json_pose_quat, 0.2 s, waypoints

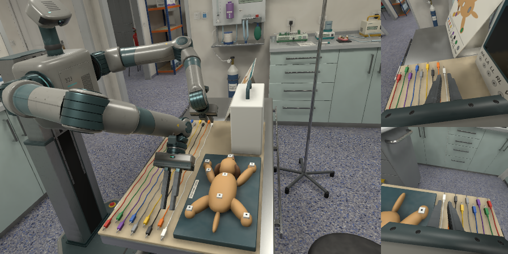R 609 -325 71, -1 -71 -70, -100 1 1, 18. L 609 296 74, -1 71 -71, 100 1 0, 19. Base. Camera 899 -871 641, -29 85 -44, 96 27 -10
{"right": {"position": [0.609, -0.325, 0.071], "rotation": [0.275, 0.652, -0.653, 0.269], "gripper": 0.018}, "left": {"position": [0.609, 0.296, 0.074], "rotation": [0.273, -0.649, -0.657, -0.269], "gripper": 0.019}, "base": [0.000, 0.000, 0.000]}

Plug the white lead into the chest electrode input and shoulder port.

{"right": {"position": [0.609, -0.331, 0.058], "rotation": [0.270, 0.655, -0.652, 0.272]}, "left": {"position": [0.608, 0.302, 0.059], "rotation": [0.272, -0.651, -0.655, -0.270]}}
